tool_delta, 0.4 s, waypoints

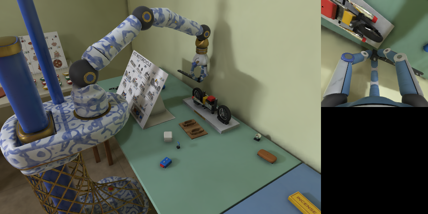R 205 523 1095, 1 100 1, -51 -1 86, 15, tips 0 -15 145, 15 8 146, -14 7 146. Base. Camera 674, -2 54 84, 100 3 0

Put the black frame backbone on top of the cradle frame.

R526350494501500504486t500513493i479490487m521490487 B500500500
